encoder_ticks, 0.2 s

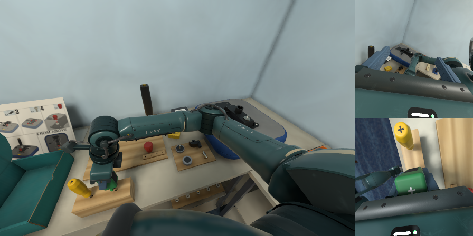R joints 74 5 -82 100 -107 80 7, 362 131 170, 2 34 -94, 100 -8 -1, 42. L joints 58 55 -1 111 -53 72 -6, 377 207 581, 25 -97 -7, -95 -25 15, 110. Torso joints 431. Base. Head -21 39. Camera 110 -30 570, 73 -27 -63, -35 -94 0
2887,2105,1120,3181,830,2954,2127,42,2705,2672,2039,3309,1449,2868,1975,110,431,0,0,2048,1812,2491

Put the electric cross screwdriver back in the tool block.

2886,2106,1118,3182,828,2952,2128,34,2704,2672,2039,3309,1449,2868,1975,110,431,0,0,2048,1813,2491
